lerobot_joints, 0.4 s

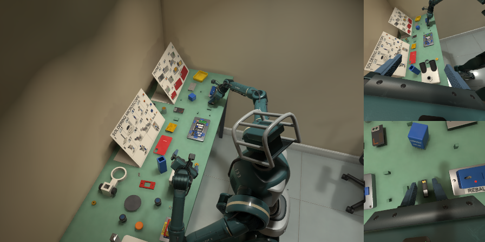R joints 56 85 -77 51 -51 49 -53, 425 -716 45, 55 3 -83, 4 -100 -1, 39. L joints 66 36 -22 124 -80 86 -34, 366 62 372, 17 -84 -52, -85 15 -51, 110. Torso joints 330. Base. Camera 131 756 1451, 23 -63 -74, -95 -31 -3
{"right_j1.pos": 56.3, "right_j2.pos": 85.2, "right_j3.pos": -76.6, "right_j4.pos": 50.8, "right_j5.pos": -51.2, "right_j6.pos": 49.3, "right_j7.pos": -52.7, "right_grip.pos": 35, "left_j1.pos": 65.5, "left_j2.pos": 35.8, "left_j3.pos": -22.4, "left_j4.pos": 124.0, "left_j5.pos": -79.8, "left_j6.pos": 85.6, "left_j7.pos": -34.4, "left_grip.pos": 100, "t1.pos": 329.9, "forward.pos": 0.0, "left.pos": 0.0, "turn_left.pos": 0.0}

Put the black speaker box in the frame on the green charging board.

{"right_j1.pos": 53.4, "right_j2.pos": 85.8, "right_j3.pos": -78.1, "right_j4.pos": 53.2, "right_j5.pos": -49.0, "right_j6.pos": 44.3, "right_j7.pos": -50.9, "right_grip.pos": 35, "left_j1.pos": 65.5, "left_j2.pos": 35.8, "left_j3.pos": -22.4, "left_j4.pos": 124.1, "left_j5.pos": -79.8, "left_j6.pos": 85.6, "left_j7.pos": -34.4, "left_grip.pos": 100, "t1.pos": 329.9, "forward.pos": 0.1, "left.pos": 0.2, "turn_left.pos": 0.0}
